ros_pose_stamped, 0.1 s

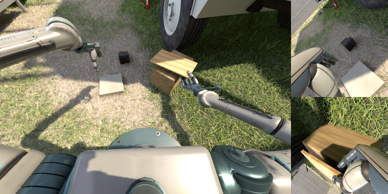R 561 -298 231, 91 24 34, 34 3 -94, 4, tips 15 37 122, 21 57 121, 2 56 123, -12 55 118, -27 61 108. L 566 236 338, 0 0 -100, -100 -2 0, 93, tips 15 10 122, 21 -103 119, 4 -105 123, -13 -106 119, -28 -102 98. Camera 118 -3 699, 51 -2 -86, -4 -100 0
right_pose: {position: {x: 0.5612, y: -0.2981, z: 0.2312}, orientation: {x: -0.465, y: 0.336, z: -0.518, w: 0.634}}
right_gripper: {position: 0.0041}
right_thumb: {thumb_x: 0.0150, thumb_y: 0.0373, thumb_z: 0.1217}
right_index: {index_x: 0.0209, index_y: 0.0568, index_z: 0.1214}
right_middle: {middle_x: 0.0022, middle_y: 0.0560, middle_z: 0.1226}
right_ring: {ring_x: -0.0123, ring_y: 0.0549, ring_z: 0.1184}
right_little: {little_x: -0.0274, little_y: 0.0610, little_z: 0.1076}
left_pose: {position: {x: 0.5662, y: 0.2357, z: 0.3380}, orientation: {x: -0.715, y: 0.699, z: 0.001, w: 0.000}}
left_gripper: {position: 0.0931}
left_thumb: {thumb_x: 0.0150, thumb_y: 0.0097, thumb_z: 0.1220}
left_index: {index_x: 0.0213, index_y: -0.1034, index_z: 0.1191}
left_middle: {middle_x: 0.0040, middle_y: -0.1049, middle_z: 0.1229}
left_ring: {ring_x: -0.0126, ring_y: -0.1056, ring_z: 0.1194}
left_little: {little_x: -0.0283, little_y: -0.1015, little_z: 0.0984}

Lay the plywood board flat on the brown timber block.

right_pose: {position: {x: 0.5871, y: -0.3053, z: 0.2232}, orientation: {x: -0.452, y: 0.354, z: -0.543, w: 0.613}}
right_gripper: {position: 0.0000}
right_thumb: {thumb_x: 0.0182, thumb_y: 0.0704, thumb_z: 0.1017}
right_index: {index_x: 0.0202, index_y: 0.0438, index_z: 0.1166}
right_middle: {middle_x: 0.0050, middle_y: 0.0410, middle_z: 0.1147}
right_ring: {ring_x: -0.0120, ring_y: 0.0531, ring_z: 0.1177}
left_pose: {position: {x: 0.5662, y: 0.2358, z: 0.3381}, orientation: {x: -0.715, y: 0.699, z: 0.000, w: 0.000}}
